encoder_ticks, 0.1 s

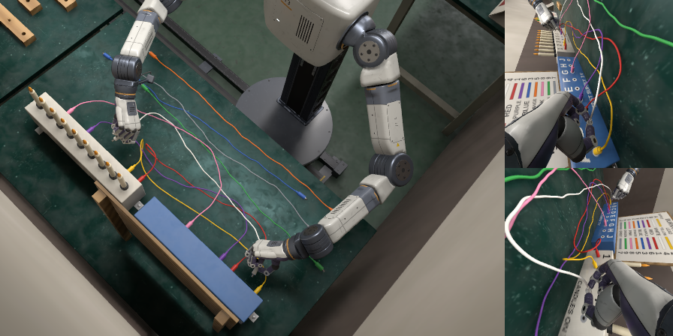R joints 39 38 -39 90 59 -47 -66, 674 -199 64, 66 -13 -74, 19 98 0, 1, tips 16 35 106, 19 58 108, 7 45 62, -10 43 56, -22 41 51. L joints 35 48 -27 76 84 -51 -99, 679 380 62, 68 16 -72, -18 98 5, 2, tips 18 -34 107, 19 -56 109, 6 -46 62, -11 -43 56, -22 -42 50. Torso joints 636. Base. Camera 933 434 1490, -31 -18 -93, -68 73 9
2488,2482,1605,3074,2717,1511,1302,1,16,35,106,19,58,108,7,45,62,-10,43,56,-22,41,51,2451,2597,1741,2912,3004,1470,917,2,18,-34,107,19,-56,109,6,-46,62,-11,-43,56,-22,-42,50,636,0,0,2048

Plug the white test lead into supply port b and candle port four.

2510,2469,1591,2996,2855,1550,1090,0,19,51,97,21,43,99,7,45,62,-10,44,56,-21,41,51,2478,2565,1753,2832,3076,1425,750,0,19,-42,103,20,-48,104,6,-46,62,-11,-44,56,-22,-42,50,636,0,0,2048
